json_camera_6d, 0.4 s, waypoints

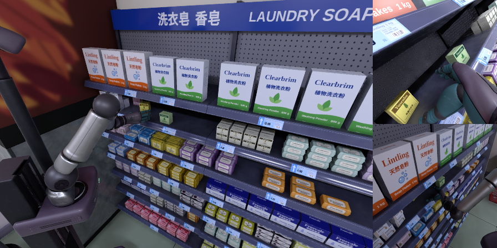R -300 -78 1160, 22 -27 94, 96 -8 -25, 96, tips 15 -12 123, 21 106 124, 4 106 125, -13 107 122, -28 104 102. Camera 545, 0 -87 -49
{"arm": {"position": [-0.300, -0.078, 1.160], "rotation": [-0.143, -0.958, -0.247, 0.965, -0.079, -0.251], "gripper": 0.096, "thumb": [0.015, -0.012, 0.123], "index": [0.021, 0.106, 0.124], "middle": [0.004, 0.106, 0.125], "ring": [-0.013, 0.107, 0.122], "little": [-0.028, 0.104, 0.102]}}

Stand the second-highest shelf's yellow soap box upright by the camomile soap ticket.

{"arm": {"position": [-0.325, -0.099, 1.198], "rotation": [-0.147, -0.957, -0.251, 0.974, -0.095, -0.207], "gripper": 0.096, "thumb": [0.015, -0.013, 0.123], "index": [0.021, 0.106, 0.124], "middle": [0.004, 0.106, 0.125], "ring": [-0.013, 0.106, 0.122], "little": [-0.028, 0.104, 0.102]}}
